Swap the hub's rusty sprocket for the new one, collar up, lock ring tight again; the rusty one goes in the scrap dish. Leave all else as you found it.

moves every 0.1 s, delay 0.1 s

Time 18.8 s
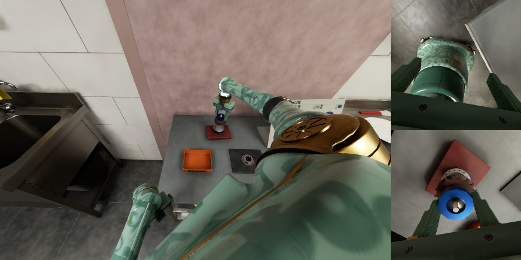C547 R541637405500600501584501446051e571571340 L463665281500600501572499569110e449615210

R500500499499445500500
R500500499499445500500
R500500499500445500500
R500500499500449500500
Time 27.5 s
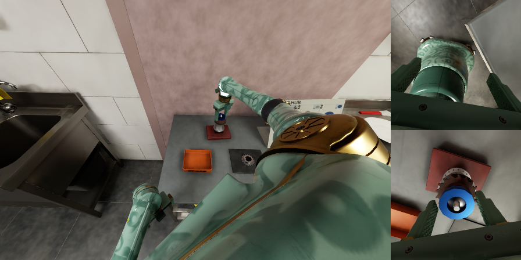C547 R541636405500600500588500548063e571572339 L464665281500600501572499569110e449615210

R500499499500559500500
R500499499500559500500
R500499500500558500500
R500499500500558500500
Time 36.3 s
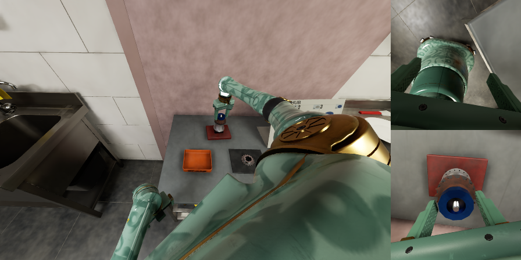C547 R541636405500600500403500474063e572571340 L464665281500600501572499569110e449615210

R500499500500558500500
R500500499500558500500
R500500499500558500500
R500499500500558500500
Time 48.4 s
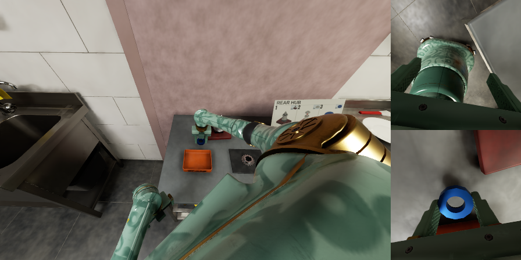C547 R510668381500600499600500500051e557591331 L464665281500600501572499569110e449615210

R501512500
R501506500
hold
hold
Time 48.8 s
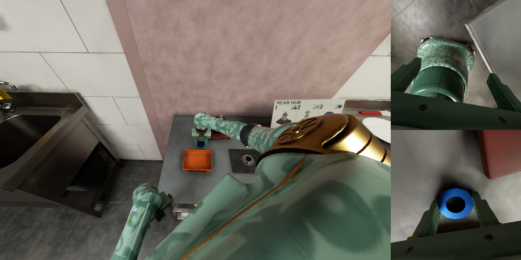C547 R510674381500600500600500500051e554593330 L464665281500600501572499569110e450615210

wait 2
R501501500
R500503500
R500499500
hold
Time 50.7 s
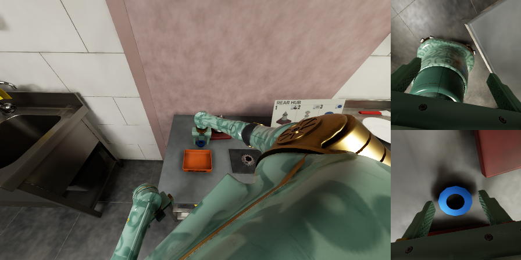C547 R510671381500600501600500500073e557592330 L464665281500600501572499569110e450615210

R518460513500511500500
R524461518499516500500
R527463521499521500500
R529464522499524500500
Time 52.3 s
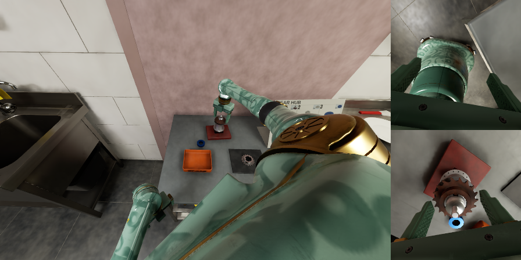C547 R541640405500600500576500436076e569575339 L464665281500600501572499569110e449615210

hold
hold
hold
R499499499500500500492
R498499499500500500460
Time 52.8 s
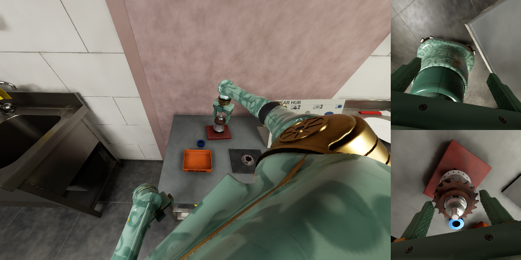C547 R541640405500600500577500436076e569575339 L464665281500600501572499569110e449615210

R498499499500500500460
R499500499500500500490
R499500499500500500490
R500499499500500500490
R501494500
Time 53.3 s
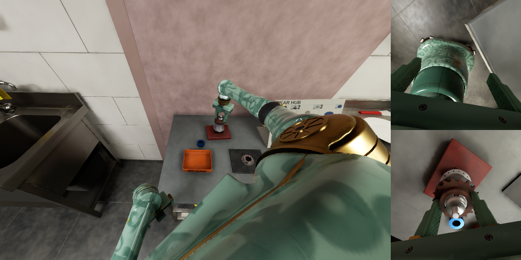C547 R541640405500600500577500436048e569575339 L464665281500600501572499569110e449615210

R501488500
R501483500
R501479500
R500474499
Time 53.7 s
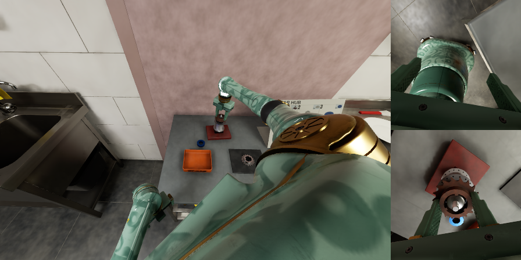C547 R541635405500600500577500436048e570573339 L464665281500600501572499569110e449615210

R498471496
R492478487500499500500
R486490477499498500500
R479503466499496500500
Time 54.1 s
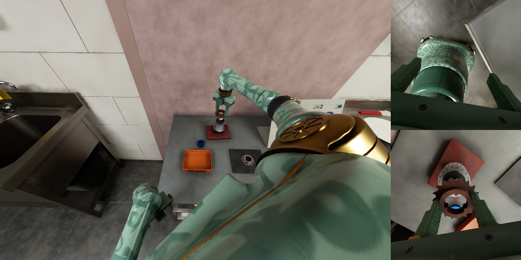C547 R538626401500600501577501436048e575569339 L464665281500600501572499569110e449615210

R475512460499494500500
R473518457499493500500
R473520457499492501500
R473521457499491501500
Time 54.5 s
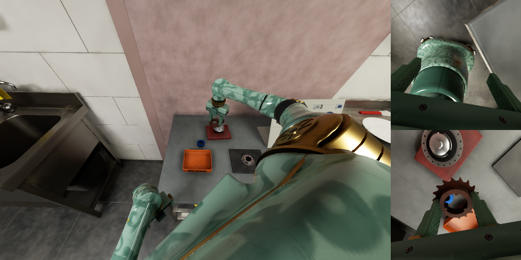C547 R528631385501600501582500443048e580570336 L464665281500600501572499569110e449615210

R473521457500491500500
R473521458500491500500e495519492
R473521458499491500500
R474522458499492500500
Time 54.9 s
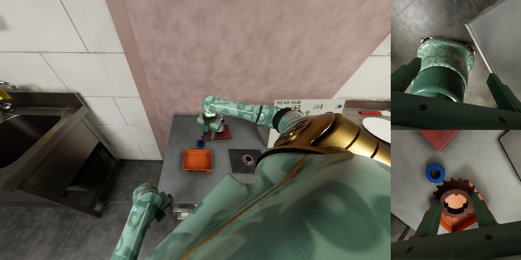C547 R517641366500600501589500455048e580576332 L464665281500600501572499569110e449615210

R475524460500493501500
R479527466500495501500
R483527474500496500500
R490522484
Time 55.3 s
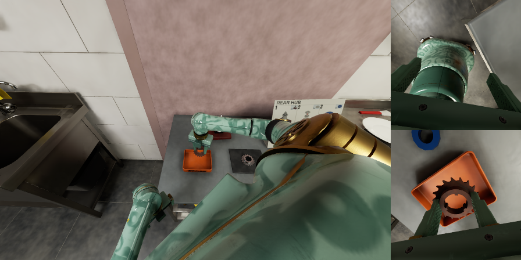C547 R508650352500600500593500463048e575586329 L464665281500600501572499569110e450615210

R496515493
R500508498
hold
hold
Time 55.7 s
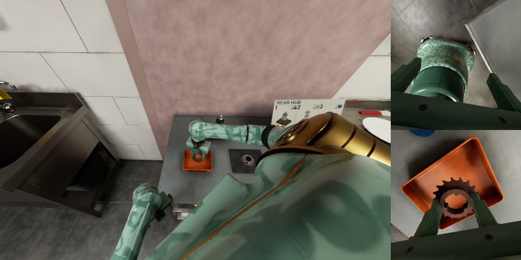C547 R505658348500600500594500465048e572590326 L464665281500600501572499569110e449615210

hold
hold
R500504500
R500511499
R500519499
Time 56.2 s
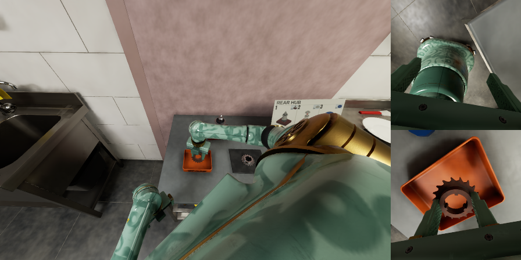C547 R505660348500600500594500465048e572590326 L464665281500600501572499569110e449615210

R500524499500499501500e494512490
R500522500
R500516500
R500511499
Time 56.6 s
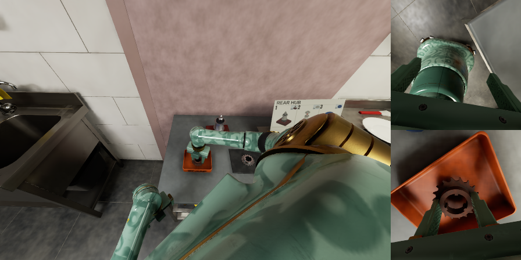C547 R505669348500600500594500466048e570595322 L464665281500600501572499569110e449615210

R500508499
R501504500
hold
hold
R500501500500500500518
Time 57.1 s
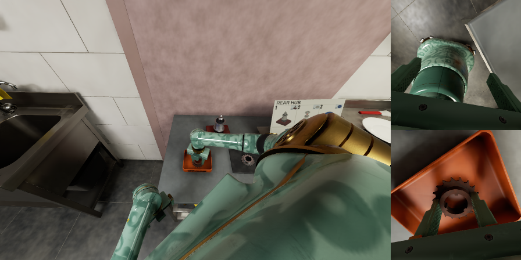C547 R505672348500600500594500466048e569596321 L464665281500600501572499569110e449615210

hold
hold
R500500499
R500496499
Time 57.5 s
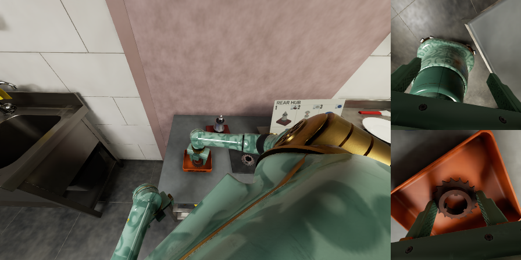C547 R505672348500600500594500466066e569596321 L464665281500600501572499569110e449615210

R500489499
R501480500500501500510
R504472501
R514471501500500500500
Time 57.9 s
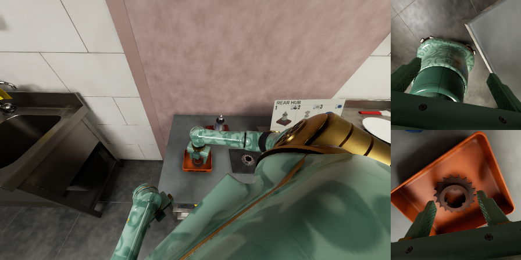C547 R505666348500600500594500465076e571594323 L464665281500600501572499569110e449615210

R528475500
R541483500
R548489501
R552493501
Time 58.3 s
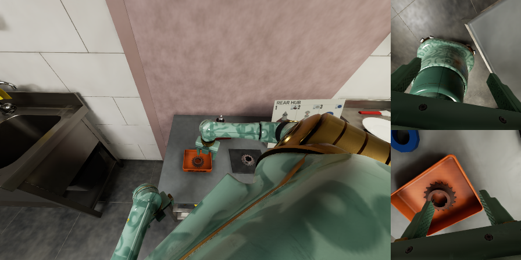C547 R519657348500600501594501465076e582584325 L464665281500600501572499569110e449615210

R552495501
R553496501
R553496501
R552495501
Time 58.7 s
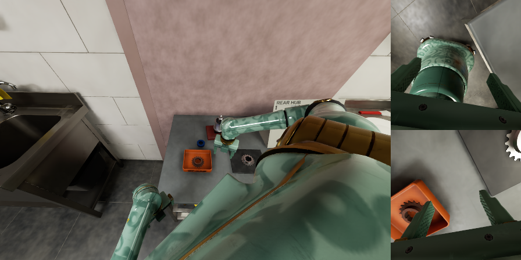C547 R541655349500600501594501465076e597564326 L463665281500600501572499569110e449615210

R551495501
R550496501
R551498502499500500500
R548503502
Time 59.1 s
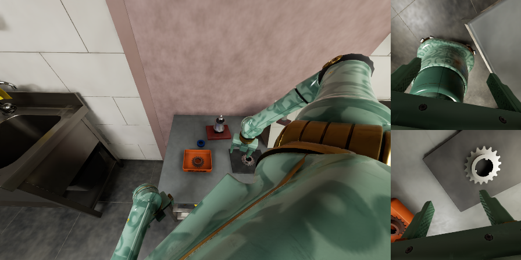C547 R561653349500600501594500466076e595536333 L464665281500600501572499569110e449615210

R540509501
R528513500
R513514499
R504510499
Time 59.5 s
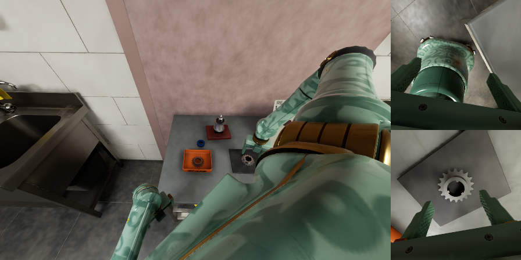C547 R578657350499600500594500466076e593533334 L463665281500600501572499569110e449615210

R501504500
hold
hold
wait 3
R499500499
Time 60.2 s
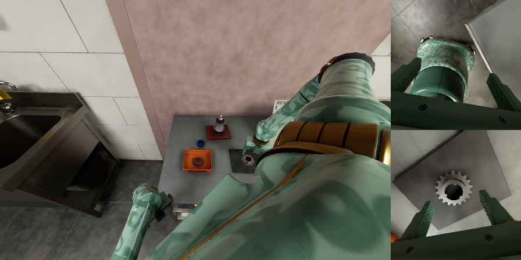C547 R579659350500600500594500466076e595536333 L464665281500600501572499569110e449615210

hold
hold
hold
R498505501501500500497
R497512501501500500497
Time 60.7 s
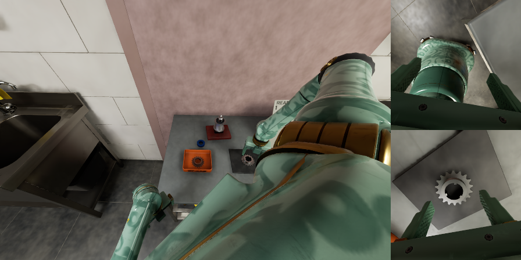C547 R579660350500600500594500466076e595536333 L464665281500600501572499569110e449615210

R498520501
R499524501
R499521500
R500514500
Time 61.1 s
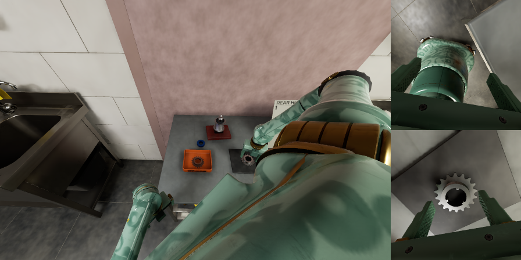C547 R578666350500600500594500466073e599547329 L464665281500600501572499569110e449615210

R500507500
hold
hold
hold
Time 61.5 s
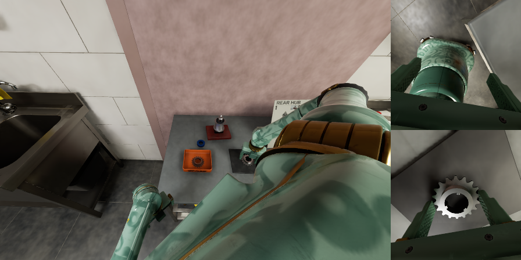C547 R578671350500600500594500466073e601552327 L464665281500600501572499569110e449615210

R500499500
R500498500500500500460
R500498500500500500460
R500499499500500500460
R500499500500500500490
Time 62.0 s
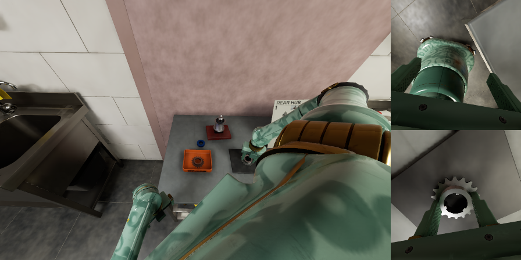C547 R578671350500600500594500466049e600551327 L463665281500600501572499569110e449615210

R500498500500500500490
R500493500500500500490
R499485500
R495474507500501500500
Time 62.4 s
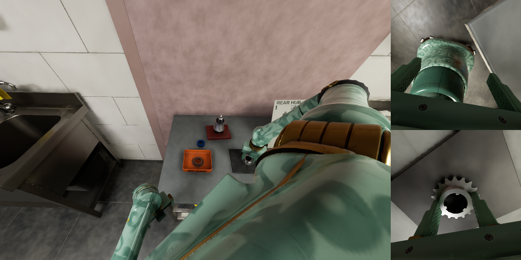C547 R578669350500600500594500466049e600550327 L463665281500600501572499569110e449615210

R490465515500502500500
R483463524499503500500
R479465531499503500500
R476469536500504500500e494490505
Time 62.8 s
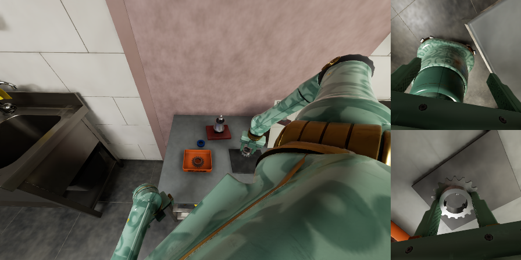C547 R574657357500600500593500463049e595537333 L464665281500600501572499569110e449615210

R475472537500505500500e498500502
R477476533500506500500
R478479529500505501500
R481480528501505500500
